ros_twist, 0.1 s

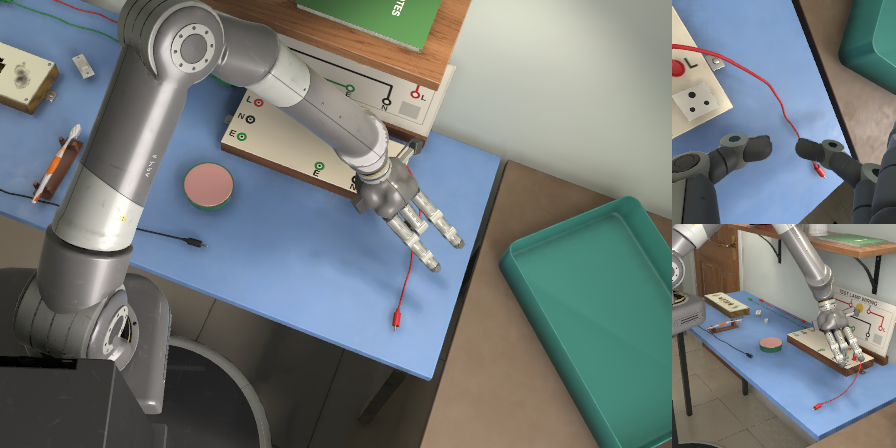R 362 -505 104, -9 -42 -90, -72 -60 36, 24, tips 0 -25 157, 30 122 159, 0 22 160, -30 122 159. Base. Camera -256 -244 1410, 42 -9 -90, 1 -99 11

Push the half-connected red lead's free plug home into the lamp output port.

twist: {linear: {x: -0.093, y: -0.015, z: -0.009}, angular: {x: 0.44, y: 0.44, z: 0.28}}
gripper: {position: 0.023}
thumb: {thumb_x: 0.000, thumb_y: 0.000, thumb_z: 0.000}
index: {index_x: 0.000, index_y: 0.000, index_z: 0.000}
middle: {middle_x: 0.000, middle_y: 0.000, middle_z: 0.000}
ring: {ring_x: 0.000, ring_y: 0.000, ring_z: 0.000}
cmd_vel: {linear: {x: 0.000, y: 0.000}, angular: {z: 0.00}}
